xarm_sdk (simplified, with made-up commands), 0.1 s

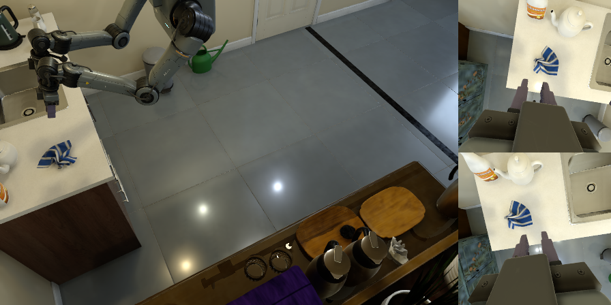R 645 -103 1274, 34 0 -94, 0 -100 0, 28. L 645 96 1273, 34 0 -94, 0 -100 0, 28. Base. Camera 448 1253 2276, -29 -52 -81, -88 47 2
right.set_servo_cartesian([645.1, -103.0, 1274.1, -179.9, -20.0, 0.0])
right.set_gripper_position(258)
left.set_servo_cartesian([645.1, 95.9, 1273.4, 180.0, -20.1, 0.1])
left.set_gripper_position(257)
base.move(0.0, 0.0, 0.0)

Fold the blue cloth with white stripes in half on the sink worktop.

right.set_servo_cartesian([644.2, -103.4, 1259.1, -179.9, -20.0, 0.0])
left.set_servo_cartesian([644.8, 96.9, 1258.4, 180.0, -20.1, 0.1])
base.move(0.0, -0.1, 0.0)
